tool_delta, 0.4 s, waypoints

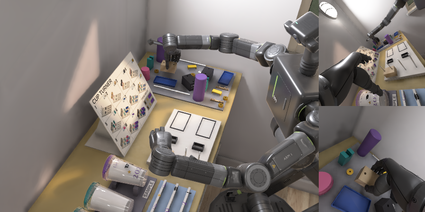R 114 1147 1773, 0 100 0, 24 0 97, 46, tips 15 17 124, 20 78 125, 4 78 125, -12 78 122, -28 74 109. L 71 1005 986, -1 89 45, -2 45 -89, 96, tips 15 12 123, 21 -106 124, 4 -106 125, -13 -107 122, -28 -104 102. Base. Camera 2029, 3 63 77, 100 -6 0

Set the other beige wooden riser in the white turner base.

R488430488500500462485t501533490i500482497m501489498r501495499l500500500 L500500500 B500500500
